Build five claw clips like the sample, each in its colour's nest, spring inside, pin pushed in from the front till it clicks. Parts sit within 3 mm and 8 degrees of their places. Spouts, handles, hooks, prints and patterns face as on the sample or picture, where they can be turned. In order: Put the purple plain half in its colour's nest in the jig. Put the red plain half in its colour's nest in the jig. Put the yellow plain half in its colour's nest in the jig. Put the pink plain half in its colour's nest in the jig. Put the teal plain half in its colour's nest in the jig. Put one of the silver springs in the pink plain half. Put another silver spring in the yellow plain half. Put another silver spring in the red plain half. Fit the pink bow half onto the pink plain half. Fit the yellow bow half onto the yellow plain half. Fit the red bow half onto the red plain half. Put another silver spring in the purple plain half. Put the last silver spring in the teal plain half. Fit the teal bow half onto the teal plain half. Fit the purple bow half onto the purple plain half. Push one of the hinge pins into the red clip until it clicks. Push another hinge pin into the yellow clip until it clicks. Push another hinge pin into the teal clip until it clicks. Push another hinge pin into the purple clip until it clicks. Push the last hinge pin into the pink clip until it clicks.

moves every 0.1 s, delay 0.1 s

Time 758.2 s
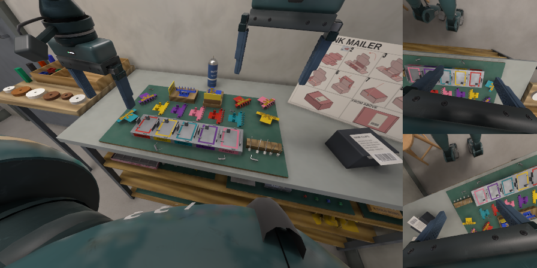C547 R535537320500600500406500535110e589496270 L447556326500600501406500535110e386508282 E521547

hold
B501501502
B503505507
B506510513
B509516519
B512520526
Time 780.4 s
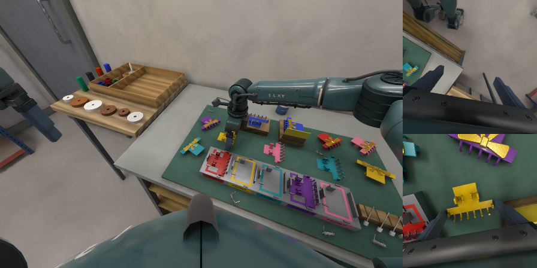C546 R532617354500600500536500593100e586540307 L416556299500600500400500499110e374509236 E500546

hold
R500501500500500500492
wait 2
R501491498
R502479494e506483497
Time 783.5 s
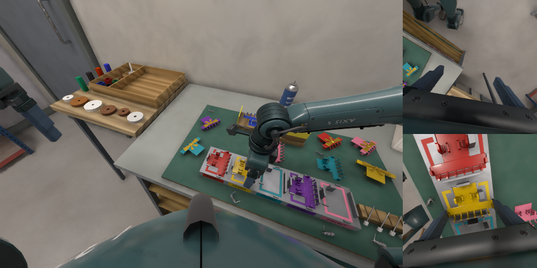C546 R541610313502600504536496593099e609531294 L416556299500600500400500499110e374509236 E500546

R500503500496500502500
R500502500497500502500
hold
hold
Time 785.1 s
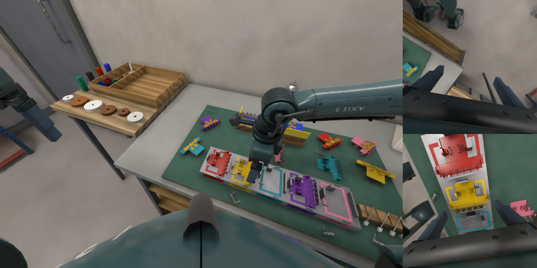C546 R544603315502600499536501593103e611527291 L416556299500600500400500499110e374509236 E500546

R538500528498500495500
R544500532498500494500
R545500533498500493500
R541501530498500493500
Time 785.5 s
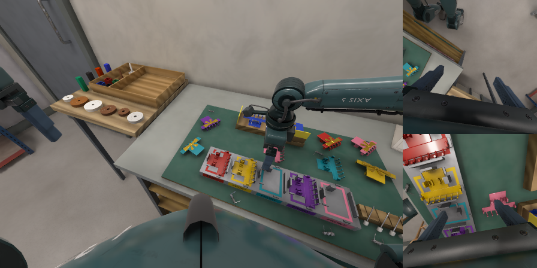C546 R561602327510599496536501593103e614528288 L416556299500600500400500499110e374509236 E500546

R534503524499500495500
R523511517500500496500
R513518510
R505518504500500499500
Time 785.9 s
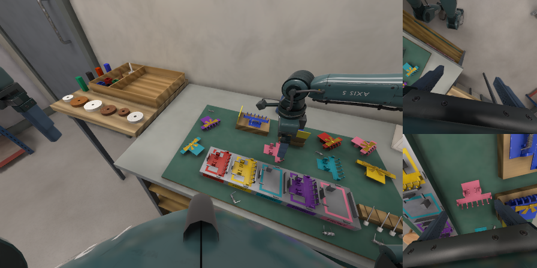C546 R573605336516599494536500593103e614530289 L416556299500600501400500499110e374509236 E500546

R501514501
R500508500
R500503500
hold
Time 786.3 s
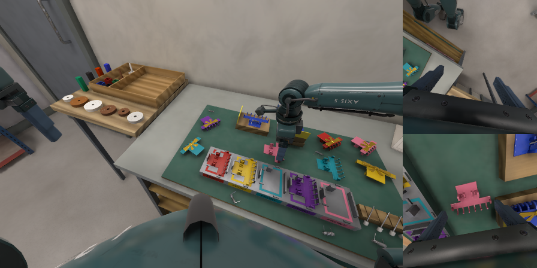C546 R574611337517598494536500593103e614532290 L416556299500600501400500499110e374509236 E500546

hold
R500506501
R501512501e496501504
R501513501e496501504
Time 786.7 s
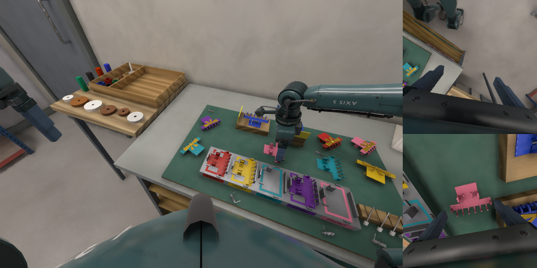C546 R574614338517598494536500593103e613533290 L416556299500600500400500499110e374509236 E500546

R500510501e498505503
R500507500e499505502
R500504500500501500492
hold
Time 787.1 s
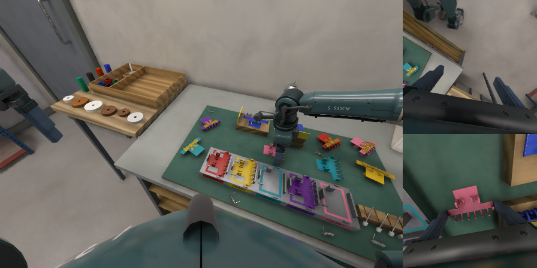C546 R574617338517598494536500593103e613535291 L416557299500600501400500499110e374509236 E500546

R500501500
hold
hold
hold
R500500500500500500492
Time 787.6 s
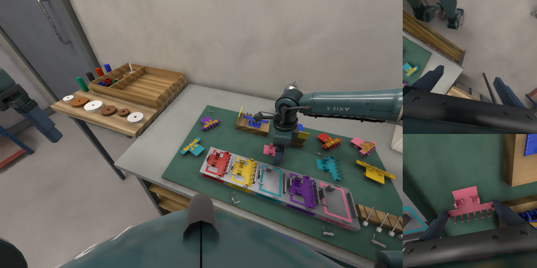C546 R574618338517598494537500593100e613535291 L416557299500600500400500499110e374509236 E500546

hold
R500500500500500500492
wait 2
R500490500
R500478500
R499465500
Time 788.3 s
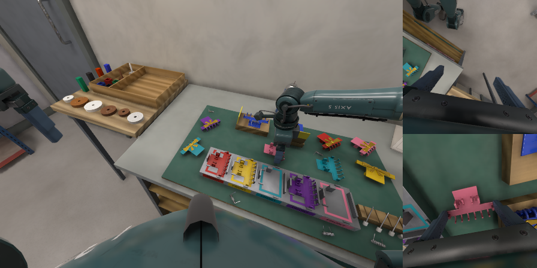C546 R574615338517598494537500593099e613534291 L416557299500600500400500499110e374509236 E500546

R500459500
R501466498
R503478494
R508490485
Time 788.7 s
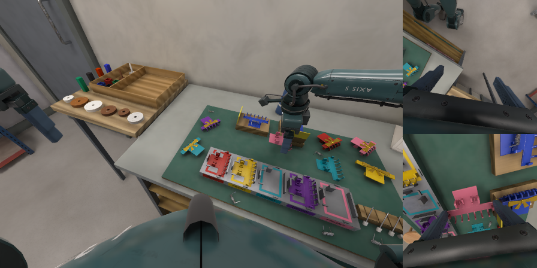C546 R575599337517598494536500593099e616528287 L416557299500600500400500499110e374509236 E500546

R514497474
R521500461501500499500e526501465
R526500452e530506455
R528500447501500500500e531512445
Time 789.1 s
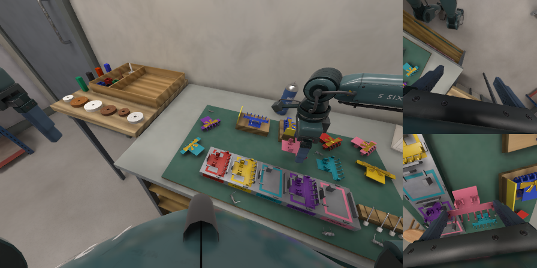C546 R583598321518598495536498593099e626529273 L416556299500600500400500499110e374509236 E500546

R529500446501500500500
R529500446501500499500
R528501449
R523505458500500499500
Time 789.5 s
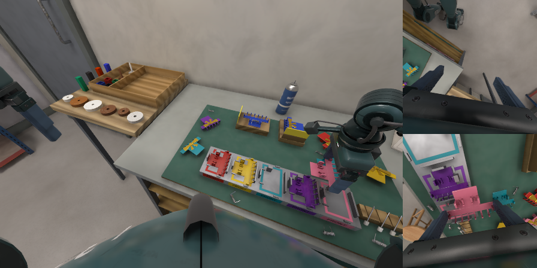C546 R594597301518598498536496593099e635535252 L416556299500600500400500499110e374509236 E500546

R517510469
R510513482500500499500
R505514492
R502510497
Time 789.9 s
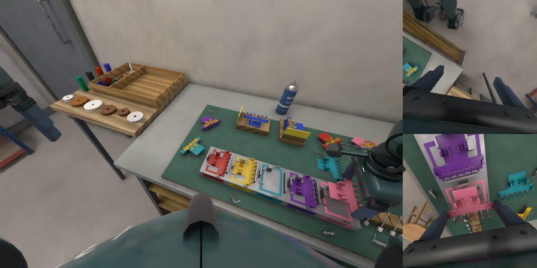C546 R601603289519598498536495593099e637545232 L416556299500600500400500499110e374509236 E500546

R500505499
R500502500
hold
hold
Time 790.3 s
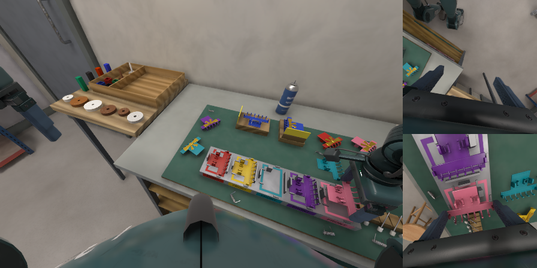C546 R601604289519598498536495593099e637545231 L416556299500600500400500499110e374509236 E500546

hold
R500505500
R500511500501500500500
R500512501
R500510501
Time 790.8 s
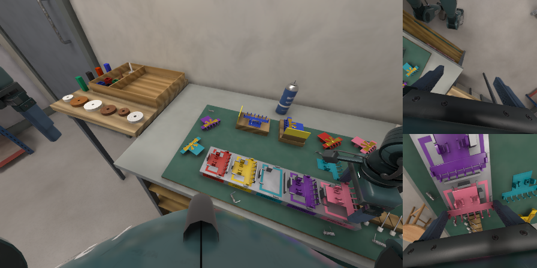C546 R601607289519598499536494593099e637545231 L416556299500600500400500499110e374509236 E500546

R500508501
R500505501
R499503500
R499502498
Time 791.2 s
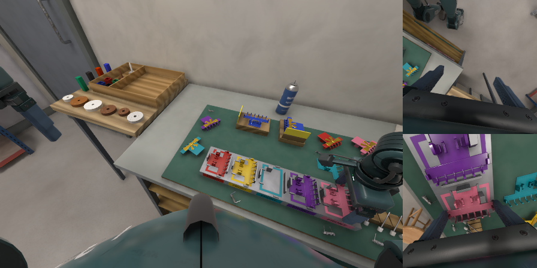C546 R601610290519598499536494593099e637544233 L416556299500600500400500499110e374509236 E500546

R499503499497500501500
R499504499495500502500
hold
hold
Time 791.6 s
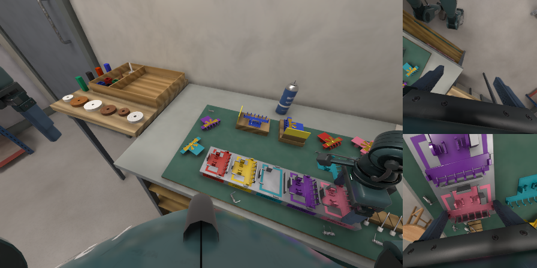C546 R601611289517598495536498593099e637544235 L416556299500600500400500499110e374509236 E500546

hold
R500500500500500500500
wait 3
R500500500500500500510
R500500500500500500508
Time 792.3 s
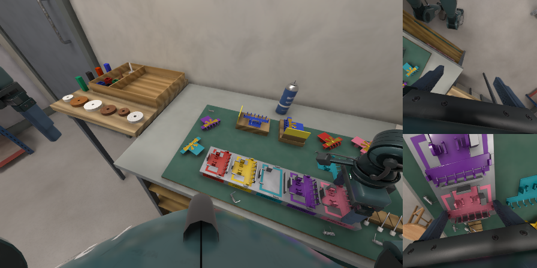C546 R601611289517598494536499593099e637544235 L416556299500600500400500499110e374509236 E500546

hold
hold
R500496500
R500487499
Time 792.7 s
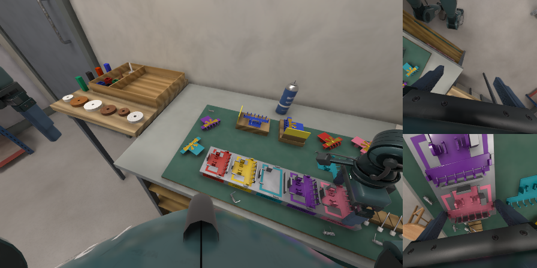C546 R601610289517598494536499593107e637544235 L416556299500600500400500499110e374509236 E500546

R502478502
R505473508501500501500
R511475518501500503500
R518486530501500505500
